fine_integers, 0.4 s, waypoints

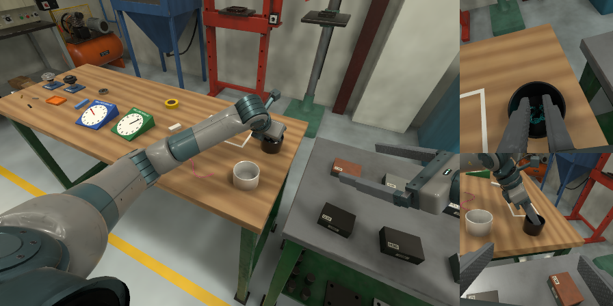R 604 -73 1027, 47 76 -44, 88 -45 15, 128. L 756 189 897, 65 -9 -75, -14 -99 0, 20. Camera 129 38 1408, 65 34 -68, 46 -89 0
60434,-7339,102706,-19465,-13154,-13352,12800,75614,18947,89746,28898,-2051,10804,1994

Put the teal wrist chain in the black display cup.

60441,-7360,102698,-19464,-13160,-13363,12800,71587,19438,97389,28896,-2052,10815,1994
